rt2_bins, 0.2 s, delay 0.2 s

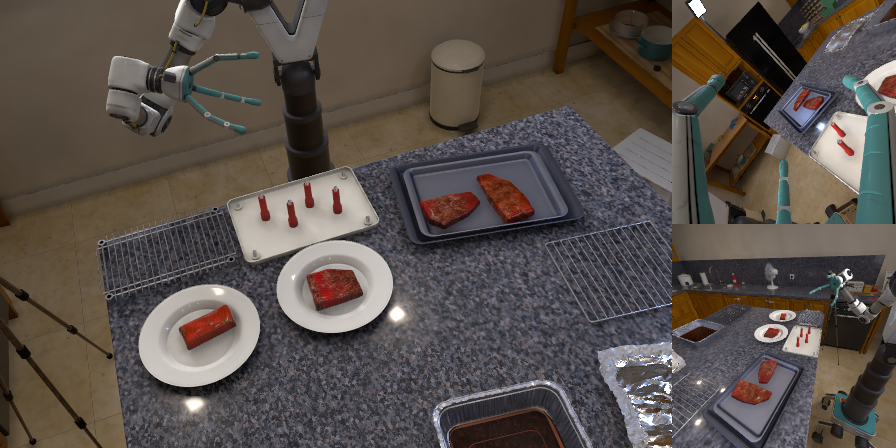R 403 -135 338, 29 94 -18, 22 -24 -95, 175, tips 0 -96 200, 83 48 200, -83 48 200. Base. Camera 1707 -80 1258, -68 6 -73, 16 98 -7

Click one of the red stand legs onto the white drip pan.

0 121 160 122 112 159 133 0 128 128 128 128 128 128 128 128 128 128 128 128
